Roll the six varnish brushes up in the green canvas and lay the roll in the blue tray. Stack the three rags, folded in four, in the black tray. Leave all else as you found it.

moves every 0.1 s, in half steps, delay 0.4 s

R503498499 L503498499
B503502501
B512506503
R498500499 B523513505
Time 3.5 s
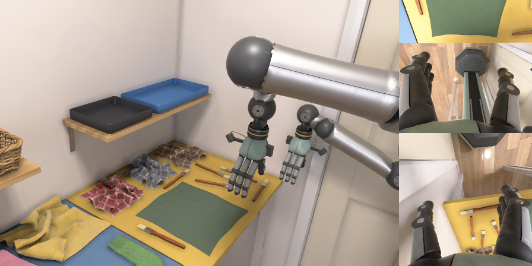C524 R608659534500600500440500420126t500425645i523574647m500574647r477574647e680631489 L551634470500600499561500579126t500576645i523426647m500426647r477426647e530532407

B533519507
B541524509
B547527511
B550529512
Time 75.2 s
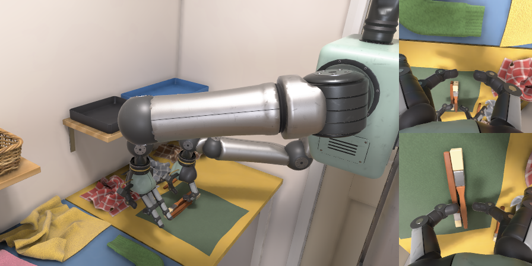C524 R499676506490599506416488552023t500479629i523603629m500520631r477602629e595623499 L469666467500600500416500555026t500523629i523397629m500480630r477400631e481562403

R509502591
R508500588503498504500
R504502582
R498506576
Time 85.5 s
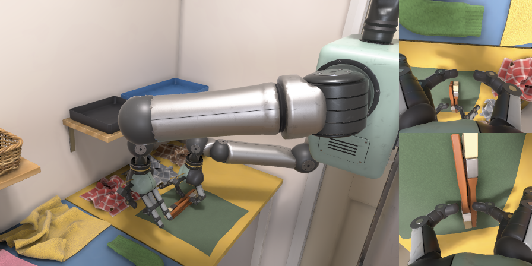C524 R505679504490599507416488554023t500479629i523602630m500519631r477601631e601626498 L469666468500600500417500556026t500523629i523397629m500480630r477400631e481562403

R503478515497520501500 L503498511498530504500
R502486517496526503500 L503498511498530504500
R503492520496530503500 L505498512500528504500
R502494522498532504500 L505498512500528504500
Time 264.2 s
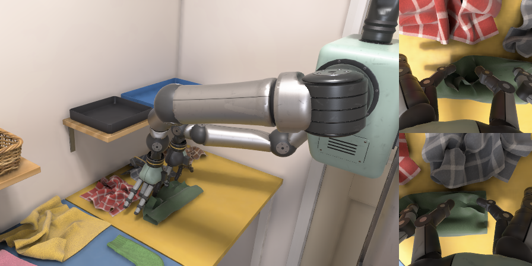C524 R490680533490599506554501584042t500469645i523602629m500529646r477602629e583616505 L472680504490599507552499586037t500528645i523398629m500474647r477400631e495567438

R502504501 L503504499
hold
R503502499 Lm500499500
L501504498t500501500
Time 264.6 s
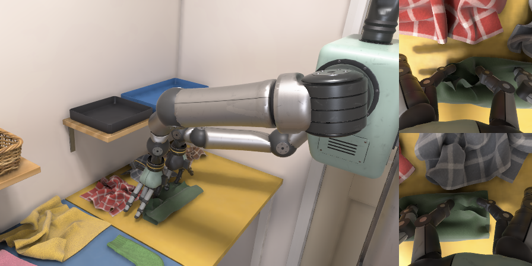C524 R490683533489599506555501584042t500469645i523602629m500529646r477602629e583616505 L472683504490599507552499585037t500528645i523398629m500474647r477400631e495568439

Rm500500501
hold
hold
Rt500503500m500498500 Lt500497500m500502500r500498498
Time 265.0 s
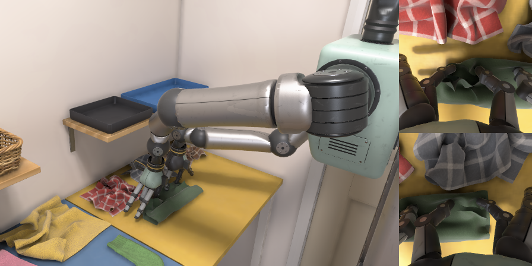C524 R490683533489599507555500584042t500469645i523602629m500529646r477602629e582616505 L472683504490599507552499585037t500528645i523398629m500473646r477400631e496569439

Rt500505500m500495500 Lt500495500m500504500
hold
Rt500505500 Lt500495500m500504500
Rt500505500m500496500 L502502496t500495500m500504500
Rm500496500 Lm500504500
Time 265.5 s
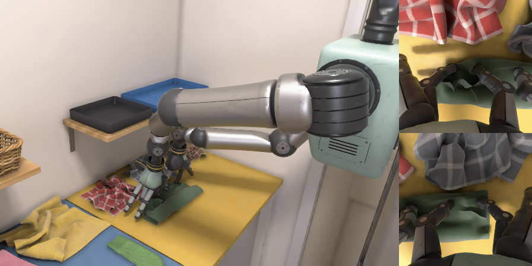C524 R490683533489599507555500584039t500471645i523602629m500528646r477602629e582616505 L472683504490599507552499585035t500527645i523398629m500474646r477400632e496569439

Rt500505500 Lt500495500m500504500
Rt500505500m500496501 Lt500499500m500504501
Rt500506500m500496501 Lm500504501
R503502499501502498500m500496500 Lm500504500
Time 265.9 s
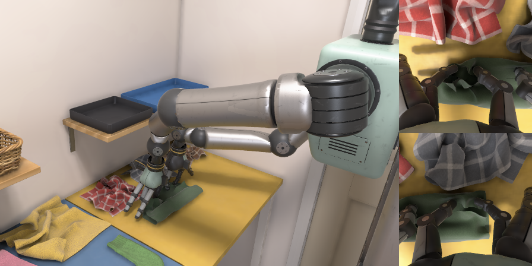C524 R490683533489599506555500584031t500474645i523602629m500523646r477602629e582616505 L473683504490599508552499585028t500524645i523398629m500479646r477400632e496569439

Rt500506500m500495500 Lm500505500
Rt500507499m500495500 Lt500499500m500506500
Rt500502499m500495500
Rm500495500 Lm500505500
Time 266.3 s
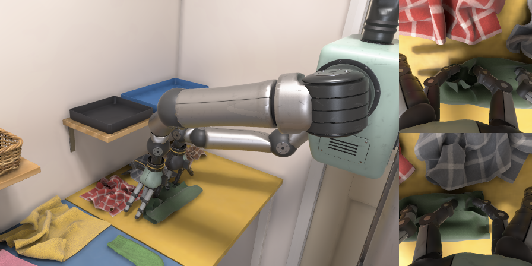C524 R489683533489599507555500584025t500477646i523602629m500520647r477602629e582616505 L472683504490599508552499585024t500525645i523398629m500482647r477400632e496569439

Rm500495500 Lm500506500
Rm500495500 Lm500506500
Rt500501500m500495500 Lm500506500
Rm500495500 Lm500506500
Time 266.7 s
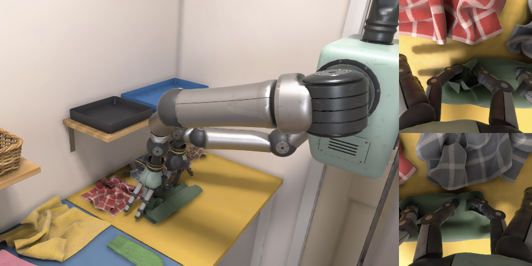C524 R489683533490599506555500583018t500478645i523602629m500514647r477602629e582616505 L472683504490599508552499585020t500525645i523398629m500488647r477400632e496569439

Rm500495500 Lm500506500
Rm500495500 Lm500506499
Rm500494500 Lt500494498m500507497
Rm500494500 Lt500485495i500505504m500518490r500500499
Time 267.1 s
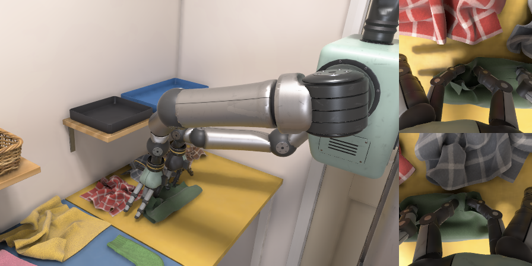C524 R489683533490599507555500583014t500478645i523602629m500509647r477602629e582616505 L472683504490599508552499585014t500525646i523398629m500493647r477400632e496569439

Rt500503499m500498499 Lt500478492i500506505m500526483r500503502
Rt500511496i500498502m500487493r500498502 Lt500478491i500506505m500525482r500506504
Rt500520493i500496504m500477486r500494505 Li500506505m500523484r500505504
Rt500524490i500494505m500472481 Li500506505r500503502
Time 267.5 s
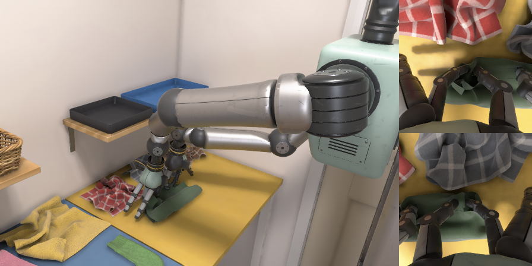C524 R489683533490599507555500583009t500477645i523602629m500504647r477602629e582616505 L472683504490599508552499585004t500522645i523398630m500501645r477401632e496569439

Ri500494505r500494505 Li500507505r500501501
Ri500494505m500477484r500494505 Li500507504r500501501
Ri500494505r500493505 L501502494i500506504r500502501
Ri500493505r500493505 Li500506504r500501501
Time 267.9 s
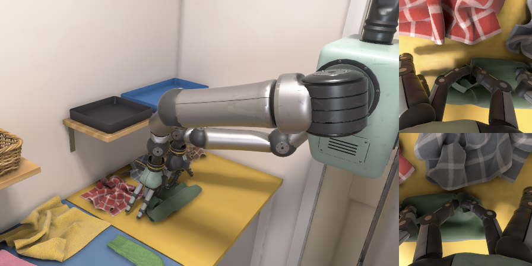C524 R489683533490599506555500583000t500480645i523600632m500498644r477598633e582616505 L473683504490599508552498585000t500521644i523405636m500503643r477409639e496569439

Ri500493505r500493504 Li500507504
Ri500496503r500493504 L501502494i500504502
Ri500496503
R504502502i500498501r500494503 Li500502501
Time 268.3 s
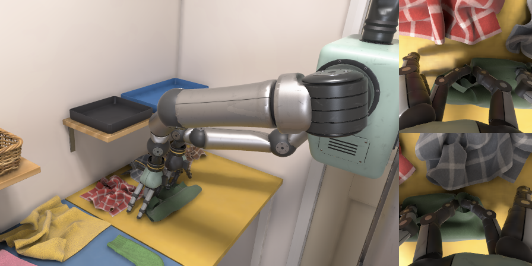C524 R489683533490599506555500584000t500480645i523593637m500498644r477591638e582616505 L473683504490599508552499585000t500521644i523413641m500503643r477413641e496569439

Ri500499500r500495503 Lr500499499
Ri500501499r500495502 Li500503501
Rr500496502
L503502495
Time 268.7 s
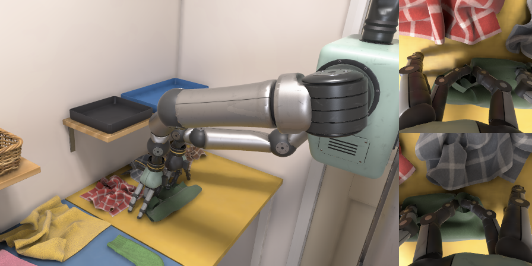C524 R489683533490599506555500584000t500480645i523588641m500498644r477584642e582616505 L473683504490599508552499585000t500521644i523417643m500503643r477412641e496569439

Rr500498501 Li500502501
hold
hold
hold
hold
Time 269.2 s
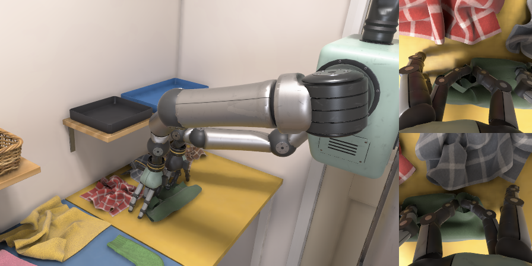C524 R489683533490599506555500584000t500480645i523584643m500498644r477578645e582616505 L473683504490599508552499585000t500521644i523421645m500503643r477416643e496569439

hold
hold
L500502496
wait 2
R504498502 L501498494
R504492502 L501492494
R504486500 L501486494
R506478501 L499478493
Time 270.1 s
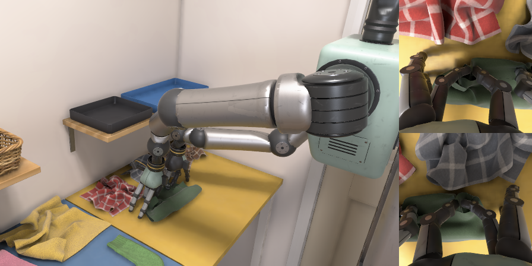C524 R489683533490599506555500584000t500480645i523584643m500498644r477578645e582616505 L473683504490599508552499585000t500521644i523422645m500503643r477416643e496569439

R511472501 L501472489
R513470500 L502468488
R518468500 L502468483
R518468500 L502468483
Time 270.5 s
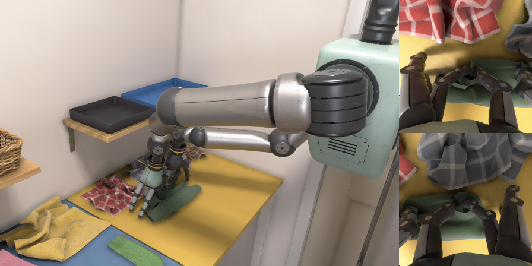C524 R489681533490599506555500583000t500480645i523584643m500498644r477578645e583616505 L473681504490599507552499585000t500521644i523422645m500503643r477416643e495567438

R515474501 L500474487
R512484502 L499482488
R509492505 L498490490
L496496491
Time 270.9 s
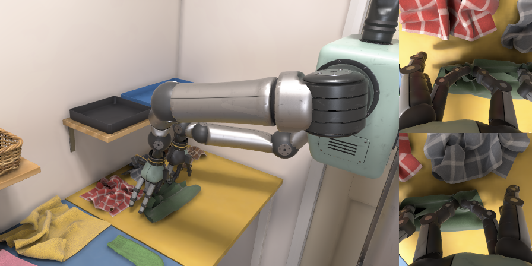C524 R492675532489599507555500584000t500480645i523584643m500497644r477578645e586618505 L474675502490599508552499585000t500521644i523422645m500503643r477416643e491562434

hold
hold
hold
hold
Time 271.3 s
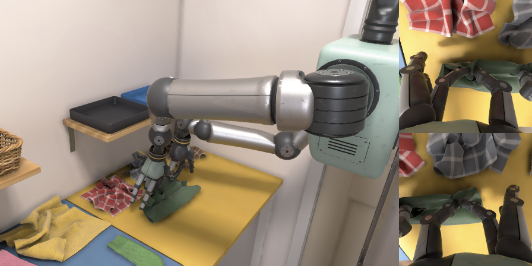C524 R493672532489599506555500584000t500480645i523584643m500497644r477578645e586618505 L474672502490599508552498585000t500521644i523422645m500504643r477416643e490561433

hold
R506496501 L498496490
R507492499 L500492491
R509486496 L503486490
R511480492 L508480489
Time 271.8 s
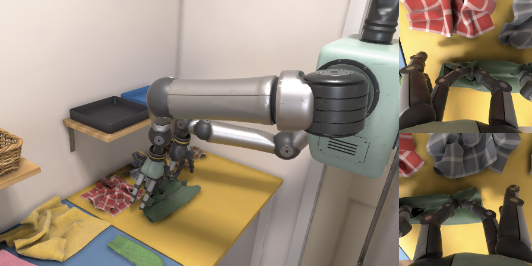C524 R493672532490599506555500584000t500480645i523584643m500497644r477578645e586618505 L474672502490599508552498585000t500521644i523422645m500504643r477416643e490561433

R515478490 L513478489
R515478488502500501500 L515478488499500502500
R522480484503500504500 L519480485500500504500
R525482482503500504500 L523480483502502505500
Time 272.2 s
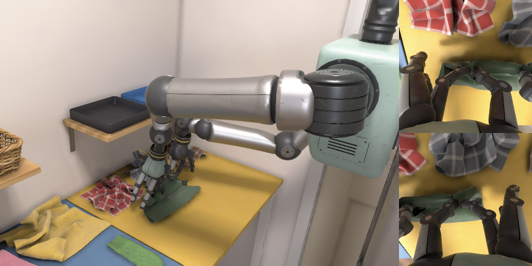C524 R494669530490599506555500583000t500480645i523584643m500497644r477578645e587619505 L475669501490599508552499585000t500521644i523422645m500504643r477416643e489559432

R528486481503500504500 L524484481
R528488481503500504500 L525488479503502504500
R528496481503500504500 L525496479502502505500
R525500482504500502500 L524500481502502505500
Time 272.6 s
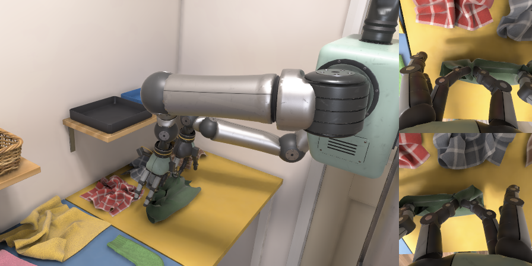C524 R497666528488599508555500584000t500480645i523584643m500498644r477578645e591621505 L479666499488599508552500585000t500521644i523422645m500504643r477416643e488557430

R521500486504500502500 L520500483
R514500491 L513500489501502503500
R508500498 L507500495
hold
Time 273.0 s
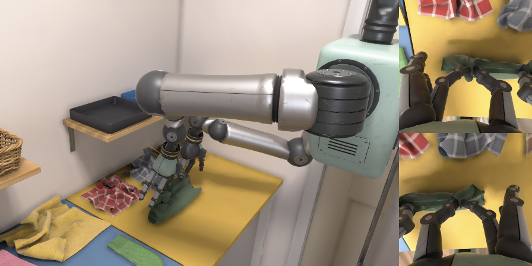C524 R503664523485598510555500584000t500480645i523584643m500498644r477578645e599625506 L484664494485598510554500584000t500521644i523422645m500504643r477416643e485556424

L501498498
hold
hold
hold
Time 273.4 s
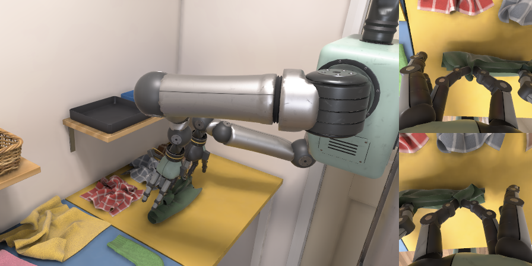C524 R505664522484598511555500584000t500480645i523584643m500498644r477578645e601625506 L486665493484598511555500584000t500521644i523422645m500504643r477416643e485556423

hold
hold
hold
hold
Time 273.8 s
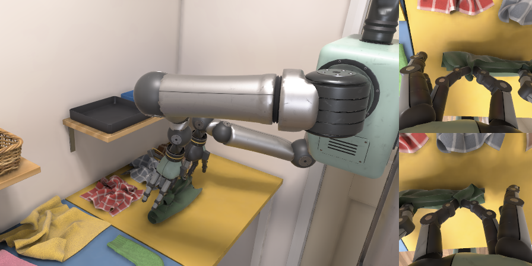C524 R505664522484598511555500584000t500480645i523584643m500498644r477578645e601625506 L486665493484598511555500584000t500521644i523422645m500504643r477416643e485556423

hold
hold
hold
hold
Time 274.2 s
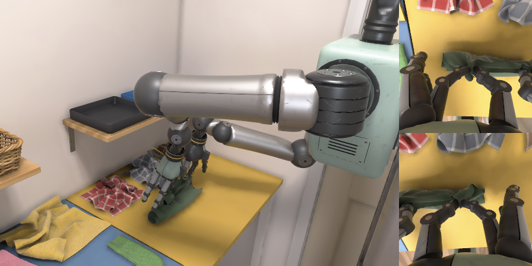C524 R505664522484598511555500584000t500480645i523584643m500498644r477578645e601625506 L486665493484598511555500584000t500521644i523422645m500504643r477416643e485556423

hold
hold
hold
hold
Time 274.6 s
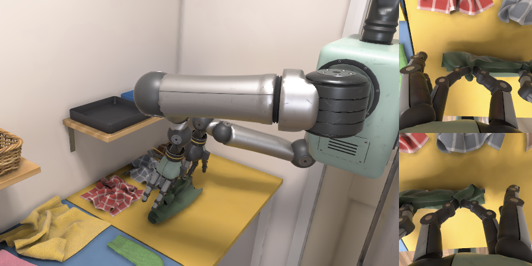C524 R505664522484598511555500584000t500480645i523584643m500498644r477578645e601625506 L486665493484598511555500584000t500521644i523422645m500504643r477416643e485556423

hold
hold
hold
R496500503 L495500502498500499500
R492502507498500499500 L489502508
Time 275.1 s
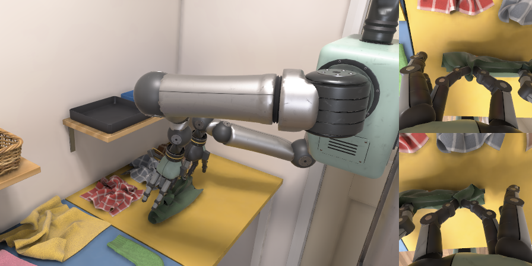C524 R505664522484598510555500584000t500480645i523584643m500498644r477578645e601625506 L486665493484598511555500584000t500521644i523422645m500504643r477416643e485556423

R484506514 L481506515497500496500
R476510519497500496500 L476510519497500494500
R475514518497500496500 L475516521497500494500
R475520518496500495500 L474520520497500494500
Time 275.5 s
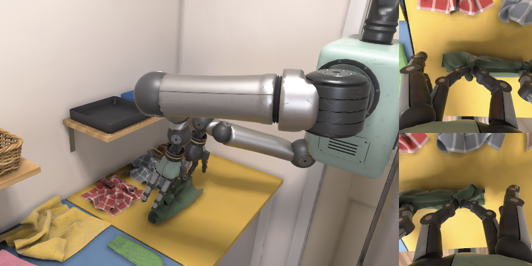C524 R504665522484598510555500584000t500480645i523584643m500498644r477578645e600625505 L485665494484598510555500584000t500521644i523422645m500504643r477416643e485556424

R480528517497500494500 L479526518497500494500
R485530512498500495500 L483528516496500495500
R489530508497500496500 L487530511497500496500
R493528505 L492530507497500496500
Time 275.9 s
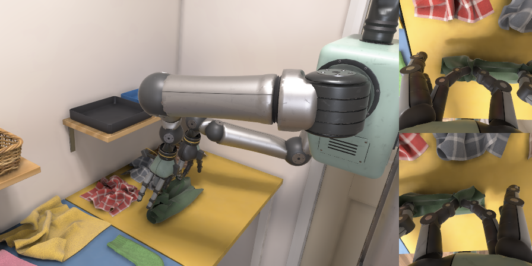C524 R500667526487599508555500584000t500480645i523584643m500498644r477578645e595623505 L481667497488599508555500584000t500521644i523422645m500504643r477416643e487558428

R499528502499500497500 L497528501
R503526499 L501526498
R507520495 L506520494500498500500
R514514491500500500500 L512514490
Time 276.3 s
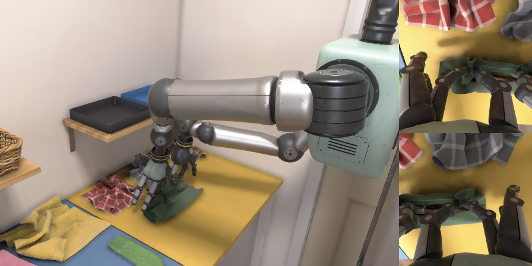C524 R495675529491599505555500584000t500480645i523584643m500498644r477578645e588619504 L476675501493600505555500584000t500521644i523422645m500504643r477416643e492564436

R518508487 L519506485500500500500
R523504483 L523502483
R525500482 L524498481
R525498482 L526498480
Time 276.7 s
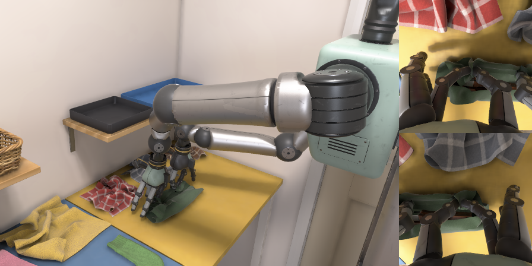C524 R495680528492600505555500584000t500480645i523584643m500498644r477578645e587619503 L476680501494600504555500584000t500521644i523422645m500504643r477416643e494566437

R525500484 L524498481
R527500483 L525500482
R525500482 L525500482
R525500482 L526500480
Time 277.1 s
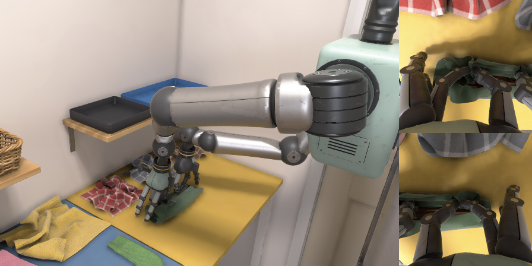C524 R500681525492600505555500584000t500480645i523584643m500498644r477578645e592622502 L480681498494600504555500584000t500521644i523422645m500504643r477416643e492567434

R525498484 L525498479
R522500484 L523498483
R515500488 L518498487
R511500492 L512500490498500499500
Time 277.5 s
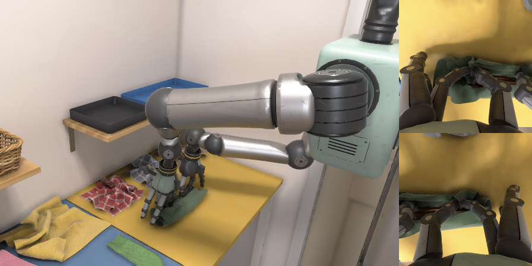C524 R505681521492600505555500584000t500481645i523584643m500498644r477578645e599625501 L486681493494600504555500584000t500521644i523422645m500504643r477416643e490566429

R506498497
hold
hold
R502496501 L500496500
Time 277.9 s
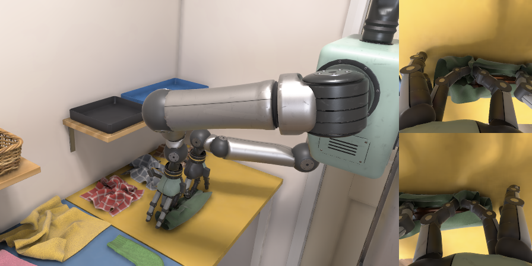C524 R509682518492600505555500584000t500480645i523584643m500498644r477578645e602626500 L490681490494600504555500584000t500521644i523422645m500504643r477416643e489566427

R498492504 L497492501
R494488506 L494488503
R491486509 L492486507
R487486511 L488486510
R481488515 L485488512
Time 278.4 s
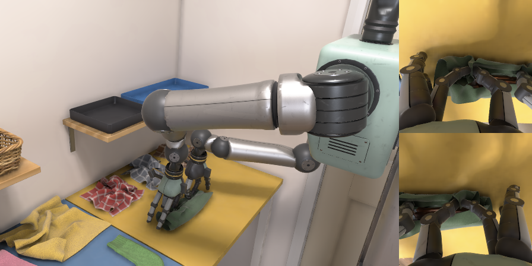C524 R509681518492600505555500584000t500480645i523584643m500498644r477578645e602626500 L490681490494600504555500584000t500521644i523422645m500504643r477416643e489566427

R477492517 L481492515
R476496519 L477496517
R475496521 L478498516
R475498521 L478498516
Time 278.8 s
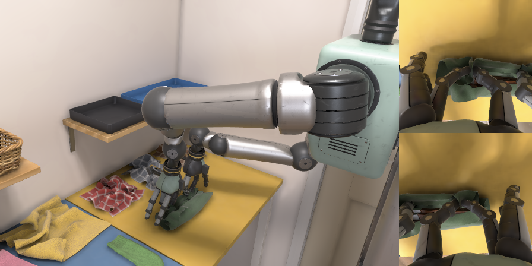C524 R507679520493600505555500584000t500480645i523584643m500498644r477578645e598625501 L488679492494600504555500584000t500521644i523422645m500504643r477416643e489565428

R477502517 L481502515
R480504517 L484504514
R484506514 L485506512
R485506512 L487506511
